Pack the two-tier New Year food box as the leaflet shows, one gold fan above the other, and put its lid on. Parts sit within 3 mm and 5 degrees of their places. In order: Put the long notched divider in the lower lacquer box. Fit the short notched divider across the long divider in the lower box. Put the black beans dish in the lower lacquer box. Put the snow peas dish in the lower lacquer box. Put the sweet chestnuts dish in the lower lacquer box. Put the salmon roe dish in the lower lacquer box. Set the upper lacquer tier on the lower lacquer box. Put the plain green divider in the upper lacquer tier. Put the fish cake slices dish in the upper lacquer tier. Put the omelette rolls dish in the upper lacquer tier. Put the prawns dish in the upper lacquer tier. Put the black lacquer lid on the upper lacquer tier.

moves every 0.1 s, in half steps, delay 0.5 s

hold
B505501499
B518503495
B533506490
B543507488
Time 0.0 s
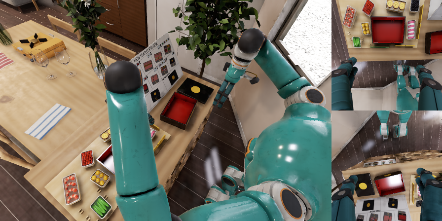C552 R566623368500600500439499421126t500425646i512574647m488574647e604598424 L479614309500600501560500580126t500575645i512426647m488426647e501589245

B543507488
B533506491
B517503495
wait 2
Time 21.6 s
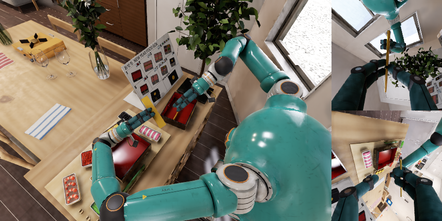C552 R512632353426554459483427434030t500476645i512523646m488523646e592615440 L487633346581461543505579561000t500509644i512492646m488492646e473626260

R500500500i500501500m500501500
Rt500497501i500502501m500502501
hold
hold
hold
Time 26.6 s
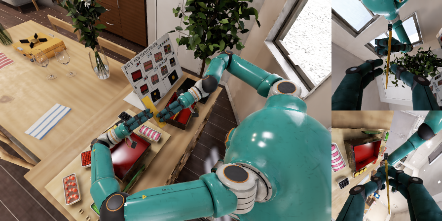C552 R499635345420539454496420440000t500492645i512509647m488509646e583626435 L483635344581462543505579561015t500517645i512484646m488484646e473628261

R556560579528494451500 L472534537462470545500m500497500
R556560577528496453500 L467542544460470545500t500504500i500495500m500495500
R556560577527496457500 L464548548459470543500
R556562577527496458500 L466548548458472538500t500505500i500495500m500495500
R552562574527496457500e496496499 L471542543454472536500
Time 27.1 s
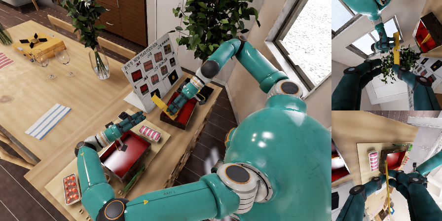C552 R513647364444574464472442424000t500492645i512509647m488509646e595610441 L476639346578497562470586542024t500521645i512480646m488480647e474617254

R541556559524496460500e481494492 L474538540452470535500t500505500i500496500m500496500
R525542538521498467500 L474538538451470533500i500497500m500497500
R511526518515498478500 L471544543449470529500t500504500i500495500m500495500e500448571
R503514507 L463556552446470526500
R500502502502500498500 L460554555444470523500t500504500i500495500m500495500
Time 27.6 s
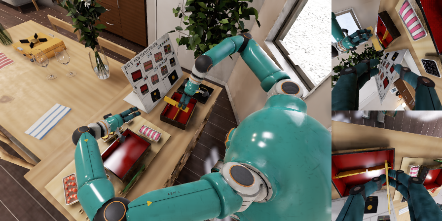C552 R529664386481597484459478412000t500492645i512509647m488509647e598608441 L466653359551550570434575495036t500527645i512474646m488474647e475608256

L467552551443470521500
L474544540443470517500t500505500i500496500m500496500
L480536529444470513500i500497500m500497500
L488528520453476511500t500504500i500496500m500496500
L495520513470484506500
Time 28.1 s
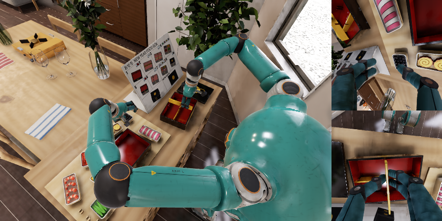C552 R533671392498600495458494410000t500492645i512509647m488509647e593608439 L456666371517588545427542446047t500533645i512468646m488468647e475596278

L499514506483492503500
R500500498
hold
hold
hold
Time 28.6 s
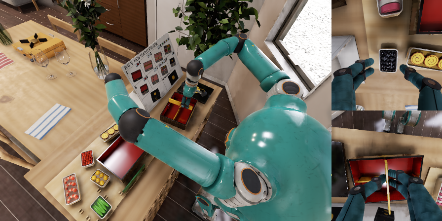C552 R533671392498600495458494410000t500492645i512509647m488509647e593608439 L451675378501600505440504420058t500538645i512463646m488463647e483597310

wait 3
R498504500497502493500t500518491i500485493m500485493 L498510498
R498508500496504491500t500522488i500482491m500482491 L499520496
R498512500497504493500i500481491m500481491 L499530496
R498512500 L500534500t500496500i500504500m500504500
R498510502 L502524500t500493500i500506500m500506500
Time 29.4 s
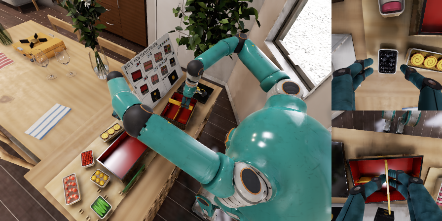C552 R533671391498600495458494410000t500492645i512509647m488509647e593608439 L451676378500600502441502419059t500539645i512462646m488462647e484598312

R495506503 Li500505500
R496506501 Lt500498500m500503500
R498512500 Li500501500m500501500
R502516498502500502500 Lt500489498i500508499m500508499
R502518498501500504500 Lt500480495i500515497m500515497
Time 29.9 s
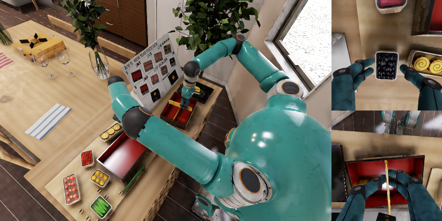C552 R532673391502600493455495411000t500493645i512509646m488509646e591610439 L451683377500600502441502420053t500535645i512465646m488465647e483601313

R502516498501500504500 Lt500474492i500520495m500520495
R502512498 Lt500476492
R500508500 Lt500475492i500521495m500521495
R500510500
R502516500502500502500
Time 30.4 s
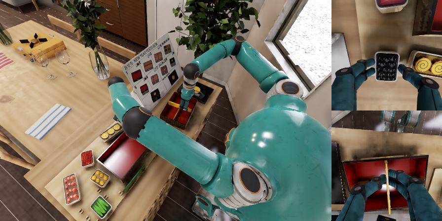C552 R532677391501600494455495411000t500493645i512509646m488509646e591612439 L451683377500600502441502419047t500532645i512468646m488468647e483601313

R502522498
R502524498502500502500
R502524498501500504500
R502514500
R502504500
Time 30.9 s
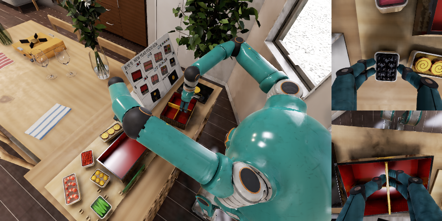C552 R532680391499600494455495411000t500493645i512509646m488509646e592614439 L451683377500600502441502419046t500531645i512468646m488468647e483601313

hold
R500502500
hold
hold
hold
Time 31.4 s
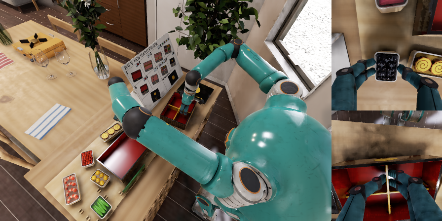C552 R532685391497600495455494411000t500493645i512509646m488509646e592616440 L451683377500600502441502419046t500531645i512468646m488468647e483601313

Rt500511495i500490496m500490496 L500488500t500480494i500517496m500517496
Rt500501500i500499500m500499500 L500474500t500483496i500514497m500514497
Rt500499500i500501500m500501500 L508454500500504500500t500485497i500512498m500513498
Rt500498500i500503500m500503500 L525442499500512500500t500487497i500511498m500511498
Rt500497499i500504499m500504499 L558450497500534500500t500488497i500510498m500510498
R502496500t500495500i500505500m500505500 L591466496500554500500i500509498e509448475
R505468505t500495500i500503500m500503500 L613478496500564500500t500489497m500509498e512452480
R511438516e522462504 L623484498500566500500t500489498e515458487
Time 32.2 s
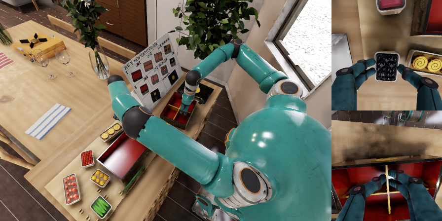C552 R532685391497600495455494411002t500491645i512510647m488510647e592616440 L452678377500600502440502420046t500532645i512468646m488468647e483598312

R533432537500500498500t500498500e550454514 L620488502500566500500t500490498i500508499m500508498
R554440558502500498500 L613486508500566500500
R565456570502500498500 L601490514498566498500
R570466575 L592488521498566498500
R572472578503500496500 L586490528500564500500m500508499
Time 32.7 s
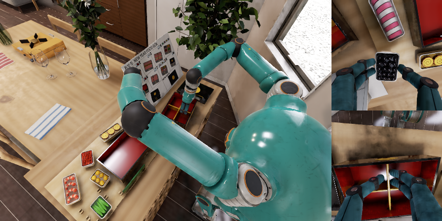C552 R534678393497600495456494411012t500485645i512515647m488515647e594612441 L476669377500600502410501457047t500532645i512468646m488468647e486585306

R572474578 L579494532500560500500
R572476578 L558514526500546498500
R570476577502500498500e592484490 L537532518500528498500
R570476577503500496500e587484485 L516526509500512500500
R570476577e582486480
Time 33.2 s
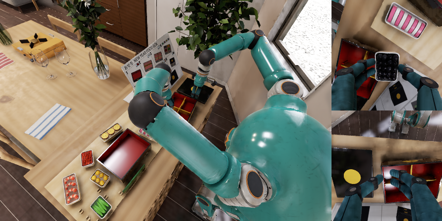C552 R551666412498600497455496411013t500484645i512515647m488515647e619605446 L504666382501600501402500519047t500532645i512468647m488468647e491581312

R565480570502500498500 L500500500
R554484558502500498500
R530492533
R510498510
hold
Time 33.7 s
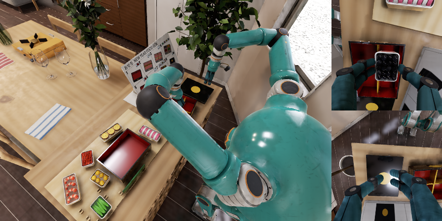C552 R571659434499600498456498410013t500484645i512515647m488515647e645601443 L513671386501600501409501542047t500532645i512468647m488468647e493585319

hold
hold
L500516498502502502500
L500532498505502507500
L500534498e506500509
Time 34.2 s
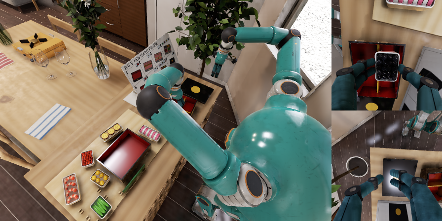C552 R578657441499600499456499410013t500484645i512515647m488515647e653601441 L513670386501600501409501542047t500532645i512468647m488468647e493585319

L502528500e506504511
R500500500 L500526500
L500526500t500493499i500506499m500506499
L500516500t500498500i500502500m500502500
Lt500501500i500499500m500499500
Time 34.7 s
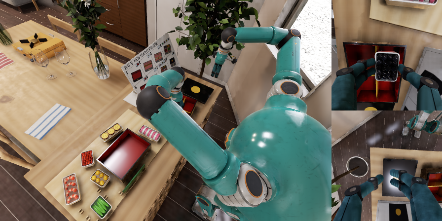C552 R578657441500600499456499410013t500484645i512515647m488515647e653601441 L513676386498600503410497543047t500532645i512468647m488468647e494585320

Lt500502500i500498500m500498500
Lt500502500i500498500m500498500
Lt500502500
L498498500502500502500t500503500
L500490498505500513500
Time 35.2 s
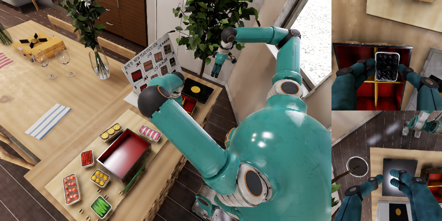C552 R578657441500600499456499410013t500484645i512515647m488515647e653601441 L514681386498600503410497543049t500533646i512467647m488467647e494587321

L502484498510500520500t500503500
L504488499507500516500
hold
Lt500499500
hold
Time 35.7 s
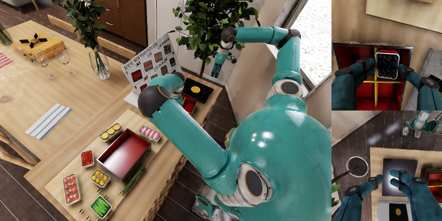C552 R578657441500600499456499410013t500484645i512515647m488515647e653601441 L513680386494600505410492543052t500535645i512465647m488465647e495585321

hold
hold
hold
L489500504501502504500
L480500508505502507500
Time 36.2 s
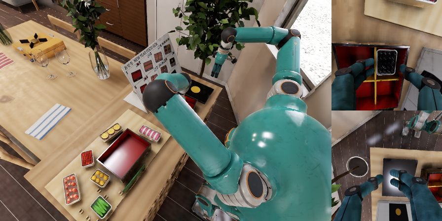C552 R578657441500600499456499410013t500484645i512515647m488515647e653601441 L514678386487599508411485542053t500536645i512465647m488465647e497582322

L484500509506500509500
L491502506504500511500
L495502505
L495504505502500502500
Li500501500
L498504502
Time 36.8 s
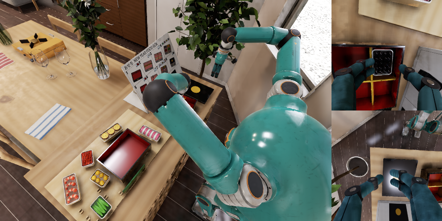C552 R578657441500600499456499410013t500484645i512515647m488515647e653601441 L511678387482598510412480542053t500535645i512465647m488465647e498581322

L498504502m500501499
hold
hold
Li500502500
hold
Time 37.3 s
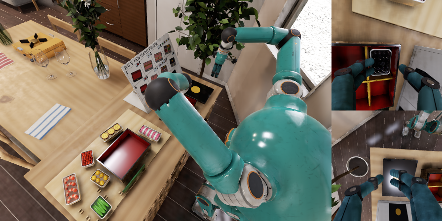C552 R578657441500600499456499410013t500484645i512515647m488515647e653601441 L510678388480597512413477543054t500535645i512465647m488465647e499581323

Lm500500501
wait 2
L500490500
L501478496t500501500i500501499m500499500
L495460487i500499500
L484448470498502498500t500502500i500497500m500498500
L464458438497504495500
L445476407497504495500t500503500i500497500m500498500
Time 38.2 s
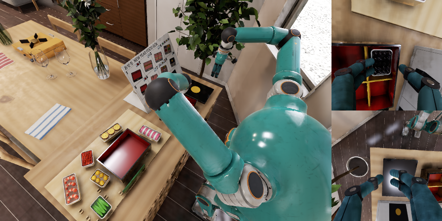C552 R578657441500600499456499410013t500484645i512515647m488515647e653601441 L510678388480597511413477543053t500535645i512465647m488465647e499581322

L438492394497504493500t500502500e440508384
L436500391497504493500t500503500i500497500m500497500e439528376
L434504391495504495500t500502500i500498500m500498500
L436504393495506495500t500503500i500497500m500497500
L438502394495506495500t500502500i500498500e477538373
